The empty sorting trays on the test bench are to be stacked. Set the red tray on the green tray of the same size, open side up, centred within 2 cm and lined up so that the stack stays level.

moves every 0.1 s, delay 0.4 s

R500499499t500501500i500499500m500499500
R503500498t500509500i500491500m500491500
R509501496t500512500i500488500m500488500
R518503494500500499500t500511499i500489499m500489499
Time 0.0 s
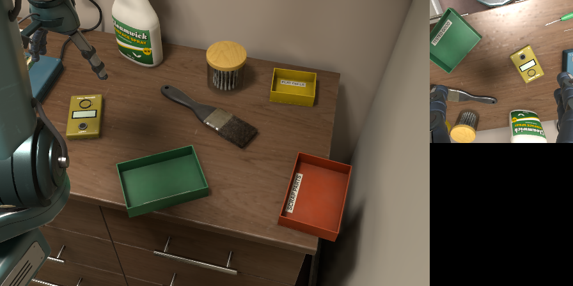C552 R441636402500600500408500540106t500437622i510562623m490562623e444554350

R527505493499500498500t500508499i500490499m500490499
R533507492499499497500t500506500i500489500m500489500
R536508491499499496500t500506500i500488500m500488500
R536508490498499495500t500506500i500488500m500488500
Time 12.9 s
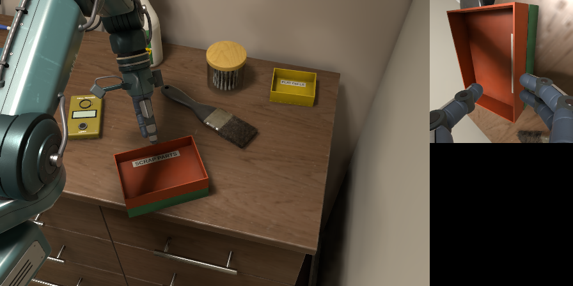C552 R471674399519583447474556578038t500474622i510525623m490526623e453586388

hold
hold
hold
hold
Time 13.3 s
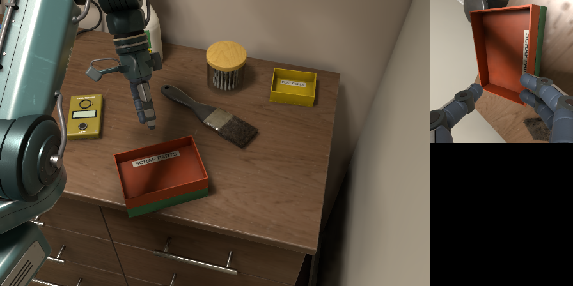C552 R471667399518583447474556578038t500474622i510525623m490526623e453582386

hold
hold
hold
hold
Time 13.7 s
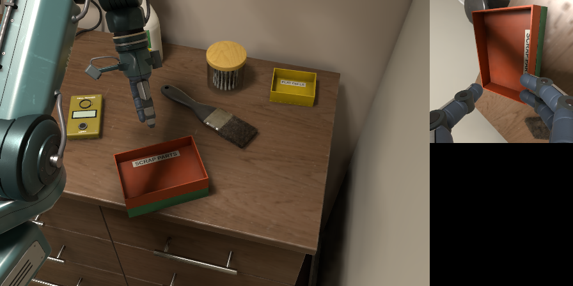C552 R471667399518583447474556578038t500474622i510525623m490526623e452582386

hold
hold
hold
hold
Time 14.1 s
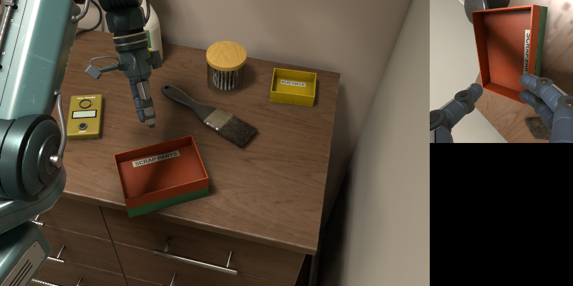C552 R471667399518583447474556578038t500474622i510525623m490526623e452582386

done
